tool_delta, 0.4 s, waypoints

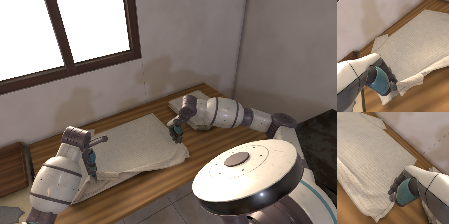R 25 889 971, 17 97 -19, -64 26 72, 0, tips 20 51 152, 31 65 154, 5 64 154. L -368 828 714, 12 96 -24, 46 -27 -85, 0, tips 20 -46 153, 30 -62 155, 7 -62 153. Base. Camera 962, -2 58 81, 100 3 0

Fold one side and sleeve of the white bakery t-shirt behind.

R510482508493498487549t502470500i499528500m500529500 L500500500500500500501t506466485i498523489m500509495 B500500500
